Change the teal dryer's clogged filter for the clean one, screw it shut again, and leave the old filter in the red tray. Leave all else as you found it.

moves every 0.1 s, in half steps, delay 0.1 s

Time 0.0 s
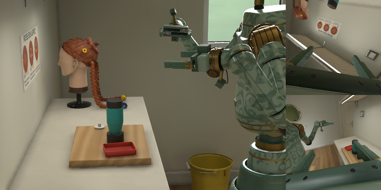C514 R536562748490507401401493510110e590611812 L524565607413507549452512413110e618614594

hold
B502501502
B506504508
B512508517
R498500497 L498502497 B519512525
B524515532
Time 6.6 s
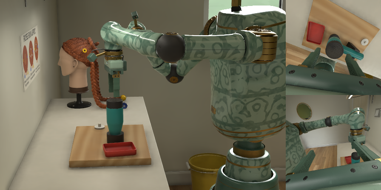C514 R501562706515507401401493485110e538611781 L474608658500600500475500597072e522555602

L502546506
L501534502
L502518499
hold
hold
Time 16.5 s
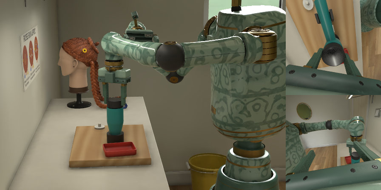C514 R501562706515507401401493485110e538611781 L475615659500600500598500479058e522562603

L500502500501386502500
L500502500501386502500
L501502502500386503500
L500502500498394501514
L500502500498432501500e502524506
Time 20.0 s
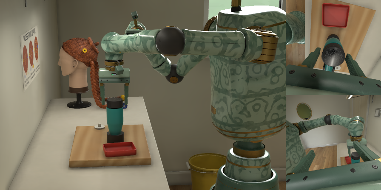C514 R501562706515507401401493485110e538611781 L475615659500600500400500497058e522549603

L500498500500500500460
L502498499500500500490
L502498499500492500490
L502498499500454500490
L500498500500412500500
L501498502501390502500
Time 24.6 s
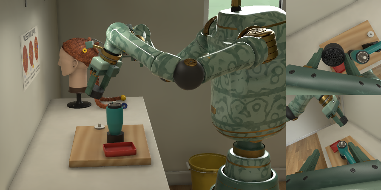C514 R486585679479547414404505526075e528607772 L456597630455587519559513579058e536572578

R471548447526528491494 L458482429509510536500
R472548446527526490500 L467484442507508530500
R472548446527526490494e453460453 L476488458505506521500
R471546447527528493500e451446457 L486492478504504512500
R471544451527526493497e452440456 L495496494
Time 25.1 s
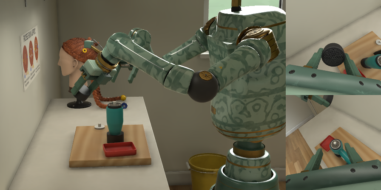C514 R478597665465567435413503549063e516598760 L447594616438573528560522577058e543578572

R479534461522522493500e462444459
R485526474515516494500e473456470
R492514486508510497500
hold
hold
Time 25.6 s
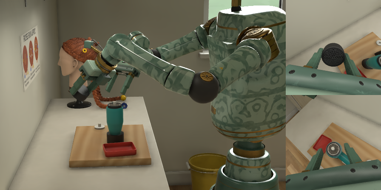C514 R475603659461576448420500560060e510589753 L447594616438573528560522577058e543579572

hold
hold
R500508493500498500484e497494500
R496518485500498500467e495488496
R494526482e495490494
R494532482e496494495
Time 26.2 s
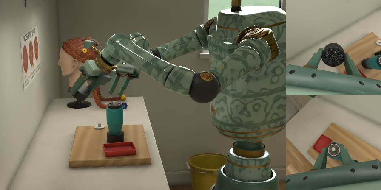C514 R474606657461576448419500559027e510588753 L448594616438573528560522577058e543578572

R497532490e499498498
R499526496e501502502
R500514500e502502503
hold
hold
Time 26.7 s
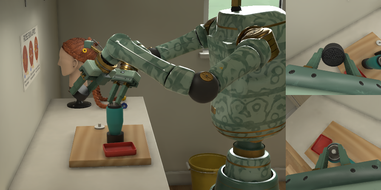C514 R473612654462576447419500559027e510587753 L448594616438573528560522577058e543578572

R501500502500500500481
hold
R503498500
hold
hold
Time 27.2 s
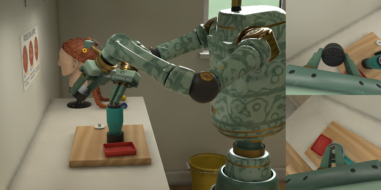C514 R473612655461576447419500559011e510588753 L448594616438573528560522577058e543578572

hold
R500488500
R502476499e488476501
R500466500e487466502
R501466502e488468504
R503480500e494480502
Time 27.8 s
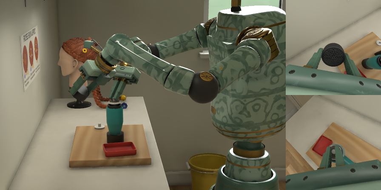C514 R473607655461576447419500559011e508582753 L448593616438573528560522577058e543578572

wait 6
R501498502
hold
hold
R502498499
hold
R506496488
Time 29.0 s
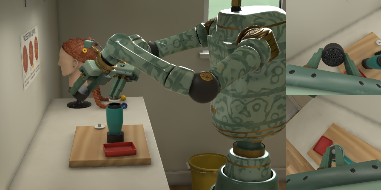C514 R473606655462576447419500559011e507581753 L448594616438573528560522577058e543578572

R513492468500502500500e491480474
R522496442500508500500e486464451
R527510423501518502500e487454425
R530524413501528502500e494454405
R530536416500532500500e503456396
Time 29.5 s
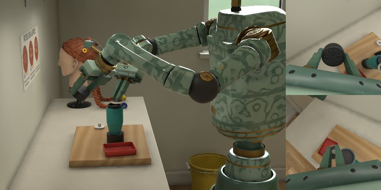C514 R478607641457576451425500566011e505572737 L447594616438573528560522577058e543578572

R525550429500534500500e512464399
R519568449500536500500e520476406
R512584469498538501500e525488419
R506596491498536501500e524500432
R501588502500530500500e524508448
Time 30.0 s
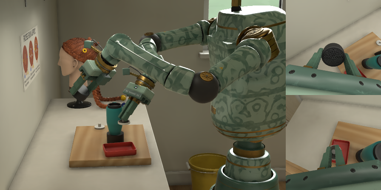C514 R483625627443576467450500586011e510567714 L448594616438573528560522577058e543578572

R501568504500522500500e520510460
R501542504500514500500e514506472
hold
R501502502
hold
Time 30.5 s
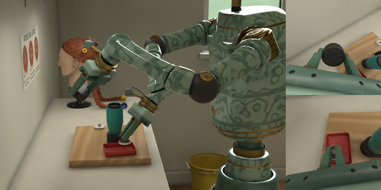C514 R482638628439575476463500593011e513569709 L448594616438573528560522577058e543579572

hold
R503512500
R506526501
R506530501500502500500
R503526500
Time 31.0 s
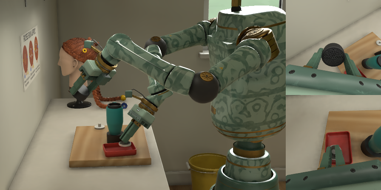C514 R483641628439576476463500593011e514572708 L448594616438573528560522577058e543579572

R503520500
R501516502
R500510500
R500506500500500500516
hold
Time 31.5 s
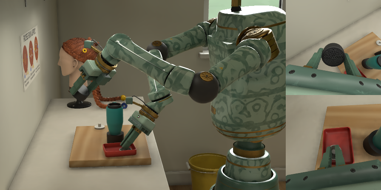C514 R483646628439576476463500593012e515575707 L448594616438573528560522577058e543578572

hold
hold
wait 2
R507472502
R512442503
R512412503
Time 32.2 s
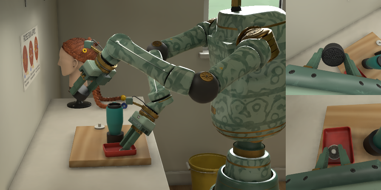C514 R484642628439576476463500593027e513571708 L447594616438573528560522577058e543579572

R508396504
R504386502
R501384502500498500500
R496386511500496500500
R487394527500492500500
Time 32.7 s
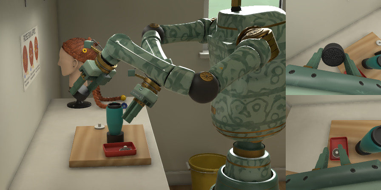C514 R485615629439575475462500593027e510552713 L448594616438573528560522577058e543579572

R476424555500484500500
R466456582498476501500
R458484598498474501500
R458500601498472501500
R458510601498470501500e494516636
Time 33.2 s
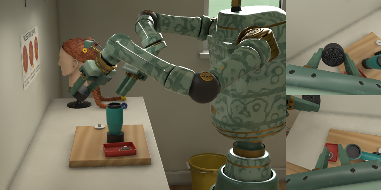C514 R477601647444575464447500585027e504546741 L447594616438573528560522577058e543579572

R459510603497470502500e506518632
R459510603497472502500e517518627
R459510603498472501500e526518615
R461510601500472503500e533512605
R462510603500472503503e537510594
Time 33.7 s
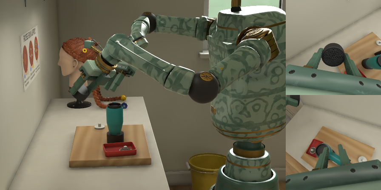C514 R466604673455573449426501567027e509551774 L447594616438573528560522577058e543578572

R462518600498472501500e539512583
R463528595497474502510
R470556577498478501500
R479584555501484502513
R490604530501492502500
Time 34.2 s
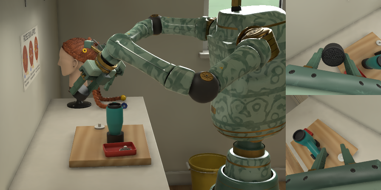C514 R457613697466572439413501549052e516558788 L448594616438573528560522577058e543578572

R498606511501496502507
R501588502
R503564500500500500500e495528486
R502534499
hold
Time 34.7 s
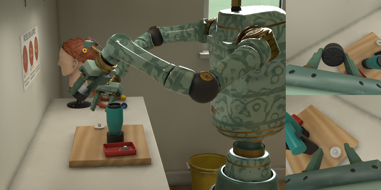C514 R457636699468572438411500547060e515568786 L447594616438573528560522577058e543578572

hold
R501498502
R500500500500500500484
R499510496
R498522491500500500468
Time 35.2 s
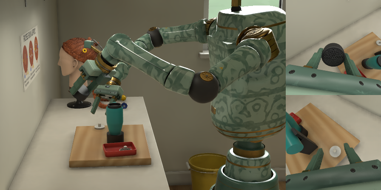C514 R456637699468572438412500547044e515569785 L448594616438573528560522577058e543578572

R497534490
R497538490
R496534495
R499526498
R500514500
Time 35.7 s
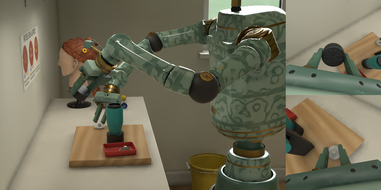C514 R455646697468572438411500546027e514574781 L448594616438573528560522577058e543578572

hold
hold
R503498500500502500481
hold
hold
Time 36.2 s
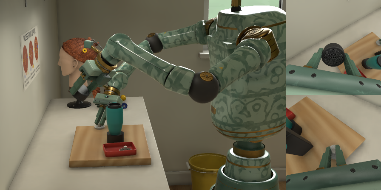C514 R456647697467572439412500547011e514575781 L448594616438573528560522577058e543578572

hold
R500500500
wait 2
R502474499
R500448493
R497424475500502500500
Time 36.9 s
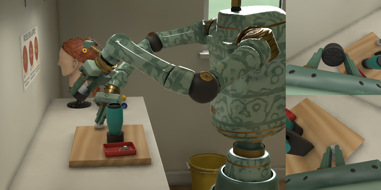C514 R455642696467572439412500547011e514572782 L447594616438573528560522577058e543578572

R495414456500504500500
R494410442500506500500
R492410436500506500500
R494412435500506500500
R501416434500506500500e481450457
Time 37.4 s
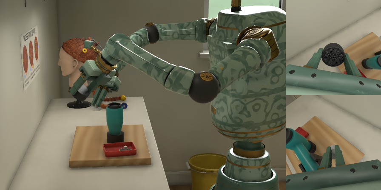C514 R453619682464572441414500552011e509560775 L448594616438573528560522577058e543578572

R519424431498508501500
R538434427498508501500
R560454430500508500500
R574472435500508500500
R572492442500506500500
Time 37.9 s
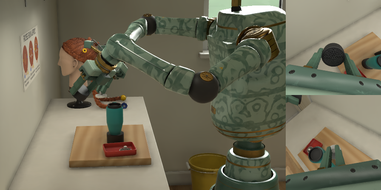C514 R465605664460572443418500558011e506551765 L448594616438573528560522577058e543578572

R559504449500504500500
R539516461
R521520472
R509516486
R504506495
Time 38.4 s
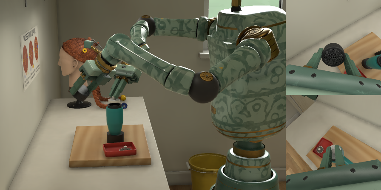C514 R474608655458572444420500559011e504553757 L448594616438573528560522577058e543578572

hold
hold
R501502502
R501506502
R501510502
R500510500
